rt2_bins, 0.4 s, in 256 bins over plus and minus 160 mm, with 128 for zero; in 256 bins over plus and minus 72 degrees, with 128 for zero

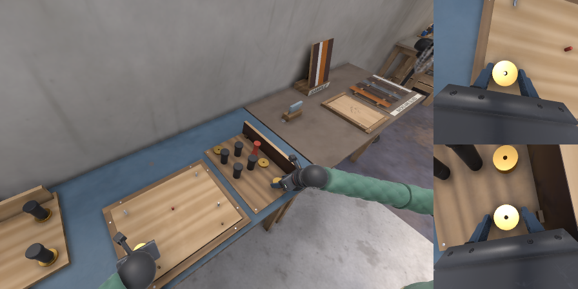R 588 -231 19, 53 1 -85, 2 -100 0, 65. L 635 383 49, 52 -1 -85, -2 -100 0, 53. Base. Camera 344 297 795, 55 -39 -74, -55 -83 3

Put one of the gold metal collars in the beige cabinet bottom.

0 129 128 127 128 128 128 104 128 128 116 128 128 128 155 128 128 128
